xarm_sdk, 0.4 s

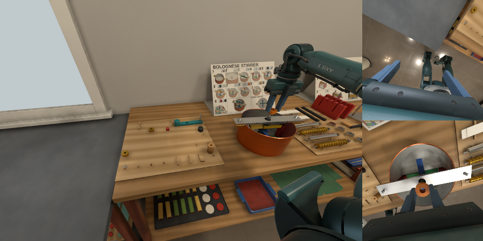R 408 -588 176, -1 1 -100, -32 -95 0, 32. L 291 248 310, 0 0 -100, 0 -100 0, 110. Base. Head -24 36. Camera 109 -36 478, 74 -33 -59, -41 -91 0
right.set_servo_cartesian([407.8, -588.5, 176.4, -179.7, 0.7, -18.9])
right.set_gripper_position(250)
left.set_servo_cartesian([290.6, 248.3, 310.4, 180.0, 0.0, 0.0])
left.set_gripper_position(850)
base.move(0.0, 0.0, 0.0)
head.move(-24.0, 36.1)

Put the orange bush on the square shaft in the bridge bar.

right.set_servo_cartesian([407.9, -588.0, 156.3, -179.7, 0.7, -18.9])
right.set_gripper_position(173)
base.move(0.0, -0.1, 0.0)
head.move(-24.1, 36.1)
